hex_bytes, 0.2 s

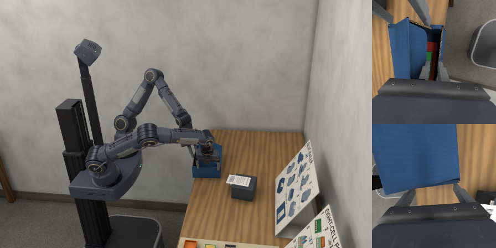R 63 1045 1526, 3 96 27, 98 2 -18, 99. L -5 1035 1640, 25 95 -17, -95 28 12, 20. Base. Camera 1127, -3 45 89, 100 6 0

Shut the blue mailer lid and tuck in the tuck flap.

80580580480080080017582787365C6CA804801FF2800800800
